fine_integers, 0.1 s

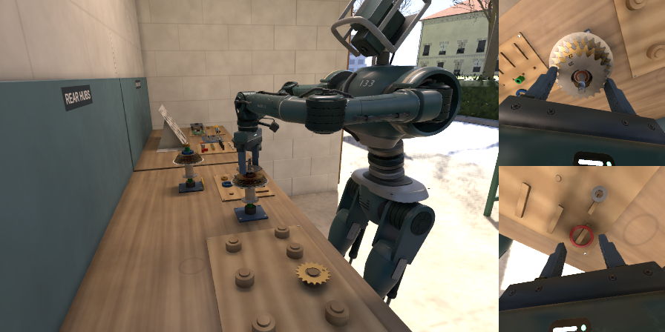R 383 -406 48, 0 0 -100, 71 -71 0, 56. L 473 -19 166, 0 1 -100, 65 76 0, 80. Base. Camera 682 866 453, -22 -93 -30, -97 24 -2
38310,-40553,4843,29001,11986,57,5552,47346,-1931,16647,-10861,-29407,-86,7993,0,0,0

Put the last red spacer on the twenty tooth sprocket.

38321,-40520,4797,28999,11977,52,5552,47344,-1946,16609,-10844,-29353,-126,7001,0,-1,0
